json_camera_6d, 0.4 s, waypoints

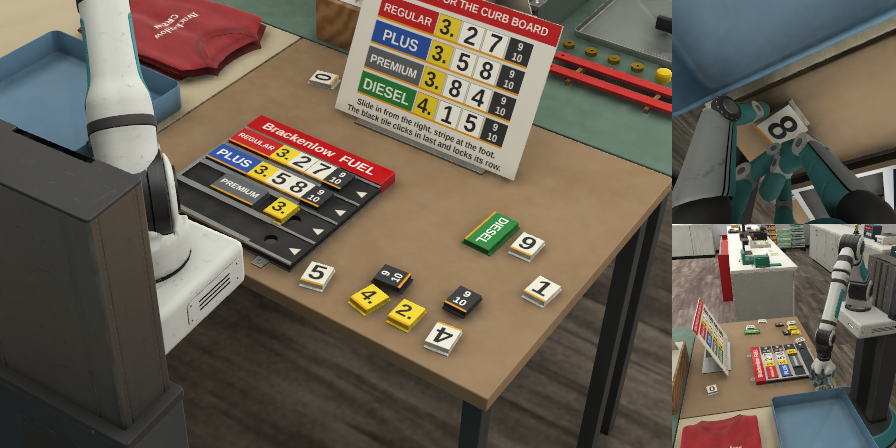R -399 -102 2123, -1 77 63, 92 26 -30, 55, tips 0 -41 147, -20 7 93, 19 27 147, -19 26 147, 13 4 121. Base. Camera 1280, 0 -78 -63
{"arm": {"position": [-0.399, -0.102, 2.123], "rotation": [0.401, -0.576, 0.712, 0.916, 0.263, -0.303], "gripper": 0.055, "thumb": [0.000, -0.041, 0.147], "index": [-0.020, 0.007, 0.093], "middle": [0.019, 0.027, 0.147], "ring": [-0.019, 0.026, 0.147], "little": [0.013, 0.004, 0.121]}, "base": [0.000, 0.000, 0.000]}

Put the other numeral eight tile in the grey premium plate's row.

{"arm": {"position": [-0.399, -0.099, 2.125], "rotation": [0.413, -0.575, 0.706, 0.911, 0.270, -0.313], "gripper": 0.054, "thumb": [0.000, -0.035, 0.147], "index": [-0.020, 0.006, 0.093], "middle": [0.020, 0.026, 0.146], "ring": [-0.018, 0.025, 0.147], "little": [0.014, 0.005, 0.119]}, "base": [0.000, 0.000, 0.000]}
